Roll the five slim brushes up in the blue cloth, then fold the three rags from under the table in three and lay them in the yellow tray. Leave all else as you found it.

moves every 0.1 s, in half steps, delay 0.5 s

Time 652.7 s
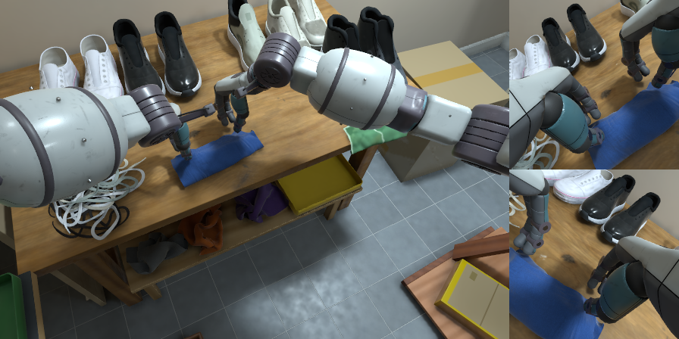C556 R489666402496599484434509574019t522539653i530578655m505578655e615622349 L460661377516599497537491407017t521461653i530423654m506423655e405555266

R490492516 L488502516e506494513
R493492512 L490500516
hold
R499498502 L499500504
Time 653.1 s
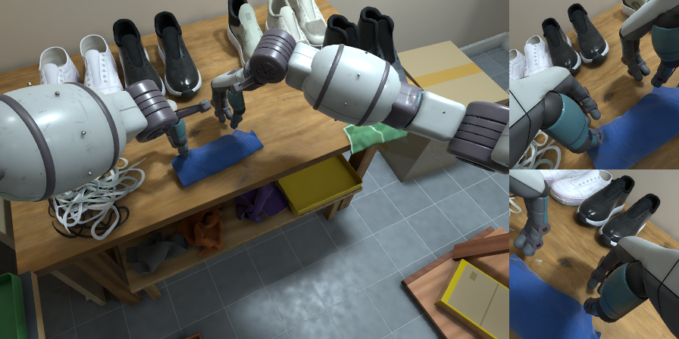C556 R487666405496599484434509574017t522539653i530577654m506577655e612621350 L458662379517599497537491407017t521461653i530423655m506423655e406555267

hold
R500500500
hold
hold
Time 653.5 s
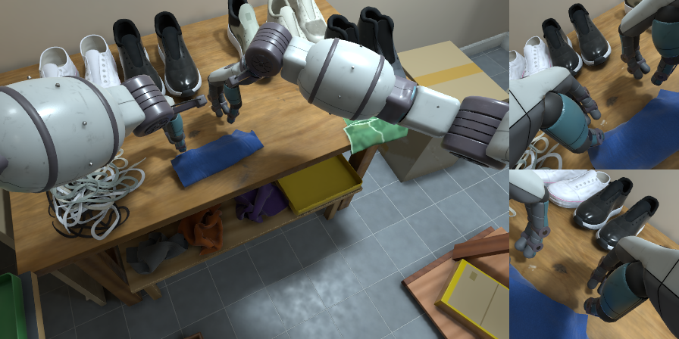C556 R485664409496599484434509574017t522539653i530577654m506577655e609619351 L456662383517599497537491407017t521461653i530423655m506423655e407554270

hold
hold
hold
R503482495505500503500t500496500i500504500m500504500 L498482494503502503500t500503500i500496500m500496500
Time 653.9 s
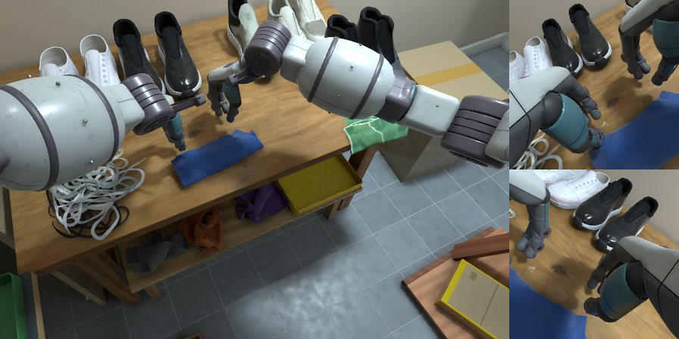C556 R485664409495599484434509574017t522539653i530577654m506577655e609619351 L456662384516599497537491407017t521461653i530423655m506423655e407554270

R505462490509500503500t500493500i500507500m500507500 L497460490509502508500t500507500i500493500m500493500
R511440480514500506500t500490500i500510500m500510500 L495438483514504511500t500510500i500490500m500490500
R514432471517500507500t500489500i500511500m500511500 L494430473514504512500t500511500i500489500m500489500e477474452
R521436465519500507500 L495438464517506514500e478480446
R527444458519502509500 L498452457519508513500i500496500e477490436
R536458452520502511500 L496466451520510511500
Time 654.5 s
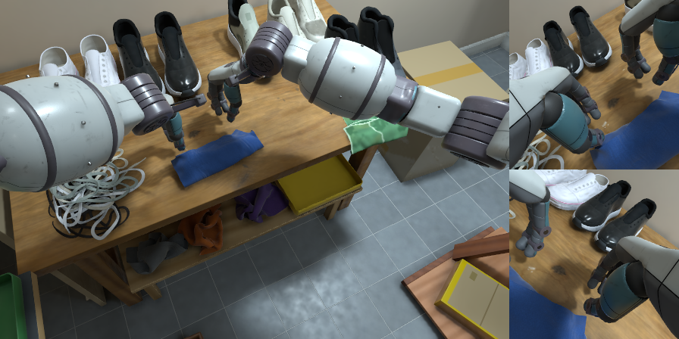C556 R485660408494599488434505575024t521536653i530580654m505580655e611619351 L455658383514599500536495407023t521464653i530420655m506420655e405553268

R540466446522502512500 L497472449522510510500
R545468443522504512500e570520462 L498474444522510512500
R548472438522504512500e571520458 L498478438522510512500
R548472438523504514500e569520452 L496478439522510512500
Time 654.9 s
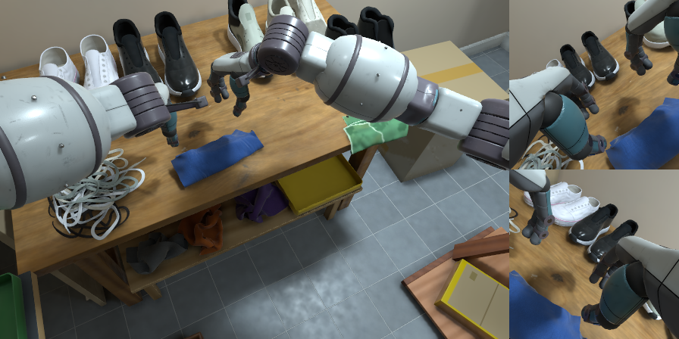C556 R488648403489599500434493575044t521526653i530590654m505591655e618620350 L454646377505599510533508406044t521474653i530410655m506410655e402550259

R547476440522504512500e564522449 L497480440522510510500
R538480453517502509500e550516458 L498484452517508509500
R526488467512502507500e533512471 L498492465512506507500
R512496486e516506485 L499498484
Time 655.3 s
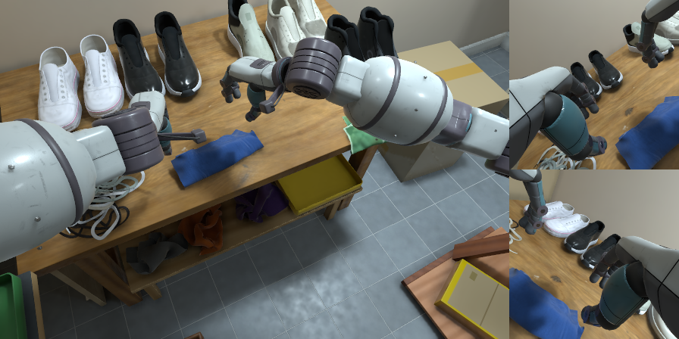C556 R497640392481597516437475574045t521525653i530591654m505591655e632625343 L453640367498597526524526406045t521475653i530409655m506409655e397551243

Re503502495
hold
R500504500
hold
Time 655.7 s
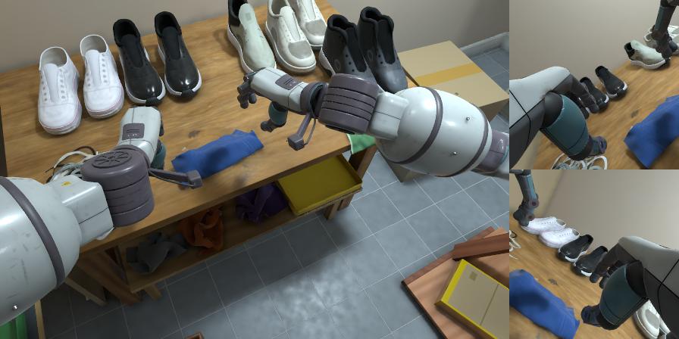C556 R505635380473591531441459570045t521525653i530591654m505591655e645629333 L452635356493591540516541410045t521475653i530409655m506409655e395553226

hold
hold
R499500498 L500500500
hold
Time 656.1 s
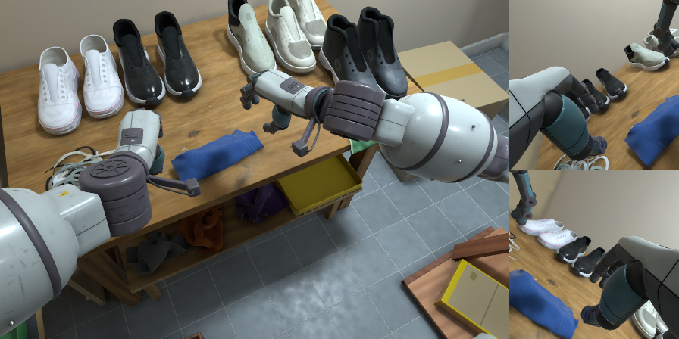C556 R506635380473591532442458570045t521525653i530591654m505591655e647629331 L452635355493591541515542410045t521475653i530409655m506409655e395554223

hold
hold
B498498500
B491493500
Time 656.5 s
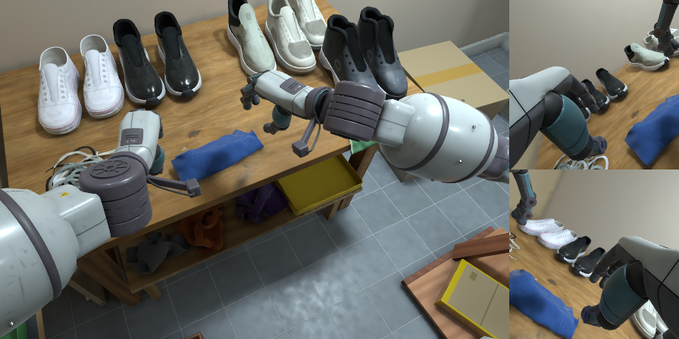C556 R506635379473591532442458570045t521525653i530591654m505591655e647629331 L452635355493591541515542410045t521475653i530409655m506409655e395554223

B480486500
R506496498 B470479500
B462473500
B456469500
B453467500
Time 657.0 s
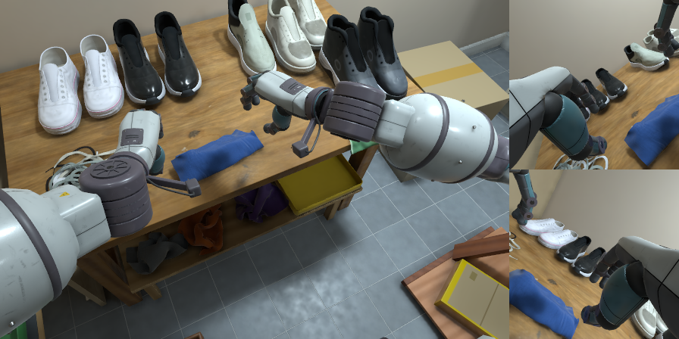C556 R506635379473591532442458570045t521525653i530591654m505591655e647629331 L452635355493591541515542410045t521475653i530409655m506409655e396554223

L500500500 B452466500
B454467500
B459471500
B466476500
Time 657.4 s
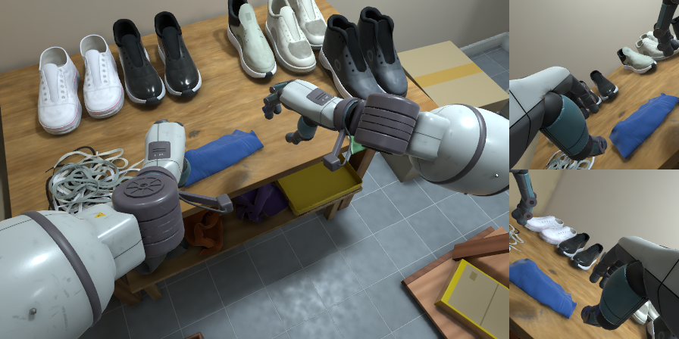C556 R523635369473591532442458570045t521525653i530591654m505591655e664629321 L470635345493591541515542410045t521475653i530409655m506409655e413554213

B474481500
B484488500
hold
hold
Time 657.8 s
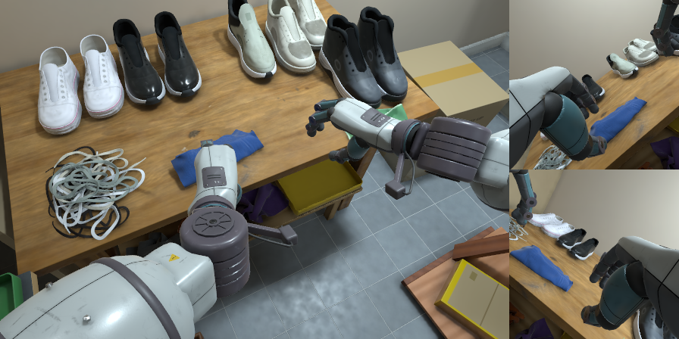C556 R545634357473591532442458570045t521525653i530591654m505591655e685629309 L491634333493591541515542411045t521475653i530409655m506409655e434554201

hold
hold
hold
hold
